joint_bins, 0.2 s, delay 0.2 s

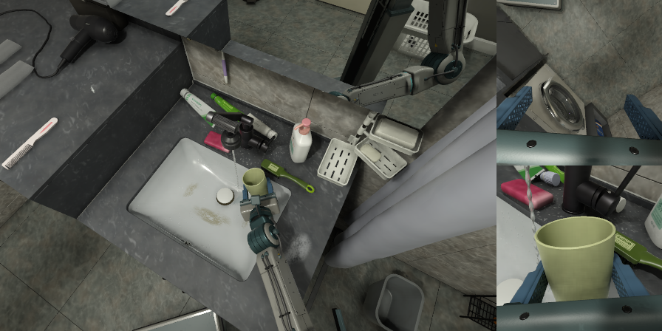R joints -12 35 95 -3 -21 -152, 562 -508 29, 90 -17 -41, -9 -97 22, 68. L joints -18 144 122 131 -48 25, 450 378 385, 0 0 -100, 0 100 0, 110. Torso joints 834. Camera 256 -412 824, 43 -10 -90, -26 -96 -2

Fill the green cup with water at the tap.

134 119 126 125 125 121 134 129 128 129 127 128 129 255 128
